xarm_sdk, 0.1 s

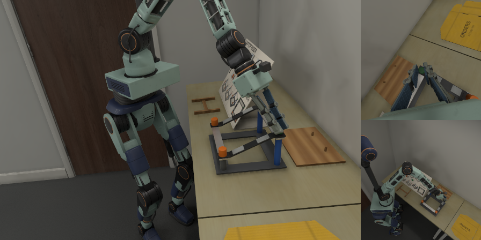R 681 42 149, 60 3 -80, 3 -100 -2, 18. Base. Camera 1054 -613 566, -70 55 -46, 66 75 -11
arm.set_servo_cartesian([681.4, 42.1, 148.7, -178.9, -36.9, 1.0])
arm.set_gripper_position(113)
base.move(0.0, 0.0, 0.0)

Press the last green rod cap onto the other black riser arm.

arm.set_servo_cartesian([680.5, 41.5, 145.7, -178.9, -36.7, 1.0])
arm.set_gripper_position(0)
base.move(-0.1, 0.0, 0.0)
